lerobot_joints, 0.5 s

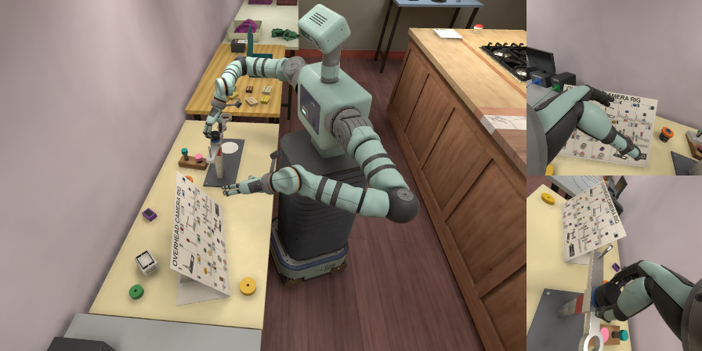R joints 62 65 -51 122 87 -79 59, 457 -147 1027, -1 -1 -100, 82 57 -1, 46, tips 13 10 105, 18 69 105, 3 68 105. L joints 5 88 -3 131 72 -33 102, 441 250 1103, 25 -78 -57, -96 -29 -2, 81, tips 13 10 103, 18 -89 104, 3 -89 105. Torso joints 289. Base. Camera 540 883 1762, -20 -68 -70, -96 29 -1
{"right_j1.pos": 61.6, "right_j2.pos": 65.2, "right_j3.pos": -51.0, "right_j4.pos": 122.4, "right_j5.pos": 86.5, "right_j6.pos": -78.6, "right_j7.pos": 58.7, "right_grip.pos": 57, "right_thumb_x.pos": 13.2, "right_thumb_y.pos": 10.0, "right_thumb_z.pos": 104.7, "right_index_x.pos": 17.7, "right_index_y.pos": 68.5, "right_index_z.pos": 105.5, "right_middle_x.pos": 2.9, "right_middle_y.pos": 68.4, "right_middle_z.pos": 105.2, "left_j1.pos": 5.5, "left_j2.pos": 88.3, "left_j3.pos": -2.7, "left_j4.pos": 131.3, "left_j5.pos": 71.9, "left_j6.pos": -33.5, "left_j7.pos": 101.9, "left_grip.pos": 100, "left_thumb_x.pos": 12.7, "left_thumb_y.pos": 10.3, "left_thumb_z.pos": 103.3, "left_index_x.pos": 17.8, "left_index_y.pos": -89.0, "left_index_z.pos": 104.3, "left_middle_x.pos": 3.4, "left_middle_y.pos": -89.5, "left_middle_z.pos": 105.3, "t1.pos": 288.7, "forward.pos": 0.0, "left.pos": 0.0, "turn_left.pos": 0.0}

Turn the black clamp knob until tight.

{"right_j1.pos": 62.1, "right_j2.pos": 56.9, "right_j3.pos": -45.6, "right_j4.pos": 97.7, "right_j5.pos": 134.4, "right_j6.pos": -91.4, "right_j7.pos": -23.1, "right_grip.pos": 57, "right_thumb_x.pos": 13.1, "right_thumb_y.pos": 10.4, "right_thumb_z.pos": 104.6, "right_index_x.pos": 17.3, "right_index_y.pos": 68.4, "right_index_z.pos": 105.5, "right_middle_x.pos": 3.0, "right_middle_y.pos": 68.4, "right_middle_z.pos": 105.2, "left_j1.pos": 5.4, "left_j2.pos": 88.3, "left_j3.pos": -2.7, "left_j4.pos": 131.2, "left_j5.pos": 72.0, "left_j6.pos": -33.4, "left_j7.pos": 101.9, "left_grip.pos": 100, "left_thumb_x.pos": 12.7, "left_thumb_y.pos": 10.2, "left_thumb_z.pos": 103.3, "left_index_x.pos": 17.8, "left_index_y.pos": -89.0, "left_index_z.pos": 104.3, "left_middle_x.pos": 3.4, "left_middle_y.pos": -89.4, "left_middle_z.pos": 105.3, "t1.pos": 288.6, "forward.pos": 0.0, "left.pos": 0.0, "turn_left.pos": 0.0}
